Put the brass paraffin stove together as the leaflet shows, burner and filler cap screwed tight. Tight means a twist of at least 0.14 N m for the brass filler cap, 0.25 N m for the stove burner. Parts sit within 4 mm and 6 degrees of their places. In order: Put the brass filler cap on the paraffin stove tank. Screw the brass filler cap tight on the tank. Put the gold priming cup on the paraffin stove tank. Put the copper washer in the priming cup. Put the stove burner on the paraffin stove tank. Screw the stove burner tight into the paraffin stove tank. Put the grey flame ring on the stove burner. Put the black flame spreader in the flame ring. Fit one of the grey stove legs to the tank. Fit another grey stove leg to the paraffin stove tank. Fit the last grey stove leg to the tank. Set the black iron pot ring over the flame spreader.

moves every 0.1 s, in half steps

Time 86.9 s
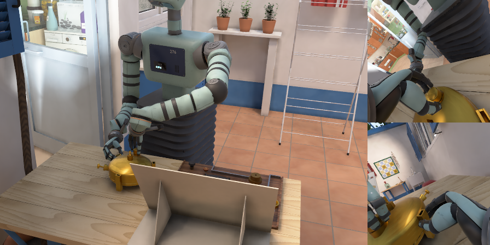C523 R439690588557536426421500439014t513525605i517551605m503552606e438673708 L459677582501600500556500417035t513485604i520437606m505437606e536611575

L501496503501430503500
L501496503501462503500
hold
hold
hold
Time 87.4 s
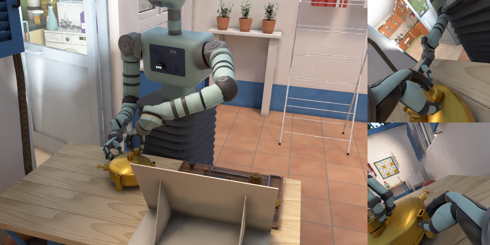C523 R439690588557536426421500439014t513525605i517551605m503552606e438673708 L459677582499600501580501440035t513485604i520437606m505437606e544608575

L503498504498500499500
L506498505
hold
hold
hold
Lt500495500i500506500m500506500
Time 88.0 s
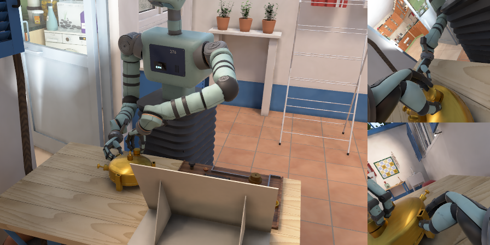C523 R439690588557536426421500439014t513525605i517551605m503552606e438673708 L460677582500600500580500440035t513484604i520437606m505437606e544608575

hold
Lt500495500i500506500m500506500
Lt500496500i500506500m500506500
Lt500496500i500502499m500506499
Rt501522492m501492496 Lt500498500i500503499m500502499
Lt500491498i499505499m500504498
Lt501485496i499508498m500507497
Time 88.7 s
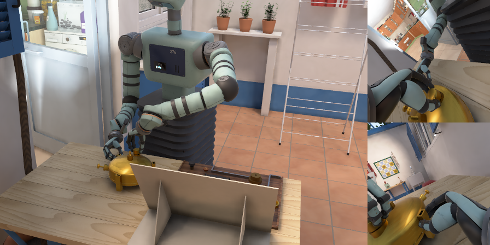C523 R439690588557536426421500439013t512525605i517551605m503552605e438673708 L460677582500600500580500440023t513479605i520444605m505444606e544608575

L501496503500518500500t501484496i499508498m500508497
L501496503500548500500t501484495i499510497m500509496
L501498503500574500500
L501498503500592500500
L501498503500602500500e404504513
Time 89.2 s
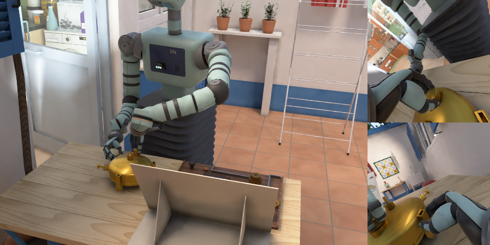C523 R439690588557536426421500439013t512525605i517551605m504552605e438673708 L460677582500600501540501408021t513478604i520445605m505445605e534612576

L501498503498604499500
L501496503498602499500
L501498503498602499500
L501498503498604499500
L502496501498604499500
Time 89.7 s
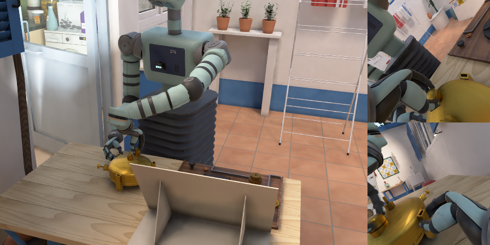C523 R439690588557536426421500439013t512525605i517551605m504552605e438672708 L460677582499600501445501416021t513479604i520445605m506445605e511611582

L502498501496602498500
L502498501496602498500e468494515
L502496501498604499500
L502496501498604499500e496494500
L502498501498596499500e504490496
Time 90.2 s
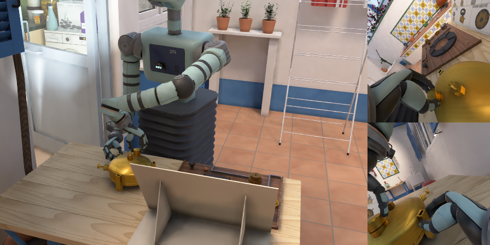C523 R439690588557536426421500439013t512525605i517551605m504552605e438673708 L460677582500600500400500500021t513479604i520445605m506445605e504610585

L502498501500586500500
L502496501500560500500e517506493
L502496501500526500500
L500498500500506500500
Lt501483495m499507498
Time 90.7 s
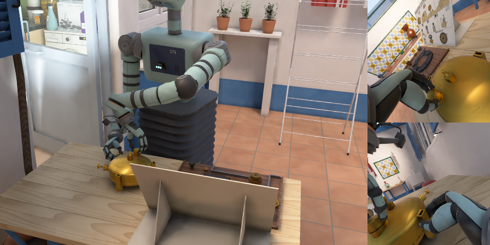C523 R439690588557536426421500439013t512525605i517551605m504552605e438673708 L460677582501600500410501544021t513479604i520445605m505445605e507610584

Rt503522492 L502496501
Lt501491498i499504499m500504499
Lt500501500i500500501m501500500
Li500499500m501499500
Lt500501500i500498500m500498500
Lt500501499i500498499m500498499
Lt500502500i500497500m500497500
Lt500505500i500494500m500494500
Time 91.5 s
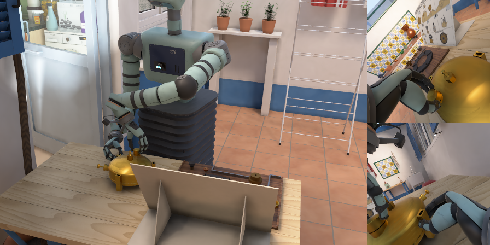C523 R439690588557536426421500439013t513525605i517551605m504552605e438673708 L460677582501600500410501544027t513482604i520442605m505443605e507610584

Lt500504500
Lt500502500m500496500
hold
L501498503500484500500
L501498503500454500500
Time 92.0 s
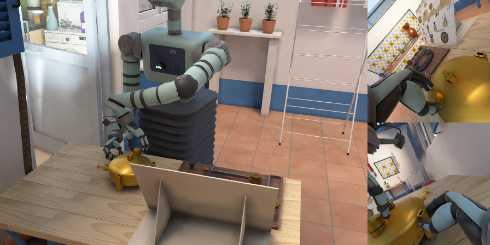C523 R439690588557536426421500439013t513525605i517551605m504552605e438673708 L460677582501600500408501539035t513485604i520437605m505437605e506610584

L501496503500430500500
L501496503500414500500
L501496503500406500500
L502496501500404500500
L502498501500404500500
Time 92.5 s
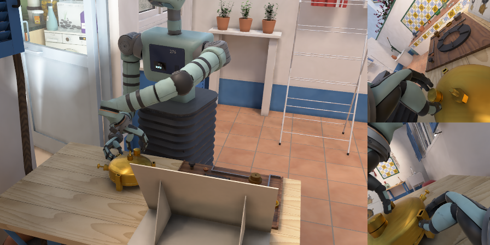C523 R439690588557536426421500439013t513525605i517551605m504552605e438673708 L460677582501600500408501460035t513485604i520437605m505437605e503607585

L502498501500406500500
L501496503500406500500e545516482
L502496501500404500500e563530478
L502498501499404502500
L502498501499404502500
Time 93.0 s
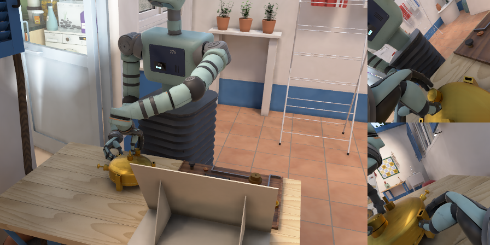C523 R439690588557536426421500439013t513525605i517551605m504552605e438673708 L460677582501600500476500403035t513485604i520437605m505437605e516611579

L502496501501410503500
L502498501501420503500
L501498503502444501500
L501496503502474501500
L501498503499494502500
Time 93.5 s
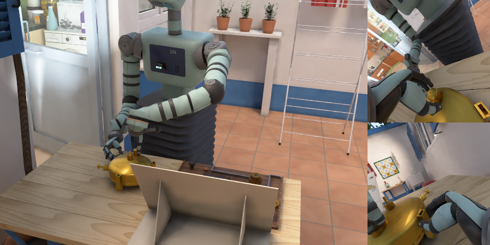C523 R439690588557536426421500439013t513525605i517551605m504552605e438673708 L460677582500600501536501407035t513485604i520437605m505437605e532612576

L501498503
hold
hold
Lt500497500i500503500m500503500
Lt500495500i500505500m500505500
Li500505500m500505500
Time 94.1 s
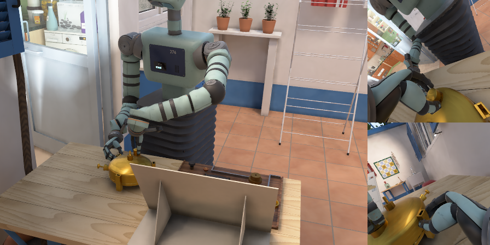C523 R439690588557536426421500439013t513525605i517551605m504552605e438673708 L460677582500600501536501407029t513482604i520441605m505440605e532612576

Lt500496500i500505500m500505500
Lt500497500i500505500m500505500
Lt500497500i500506500m500505500
Lt500498500i499502500m500501500
Lt500492498i499504498m500503498
Lt501486496i499506497m500506497
Lt501484496i499508498m500507497
L501498503500506500500i499509498m499508497
L501498503500532500500
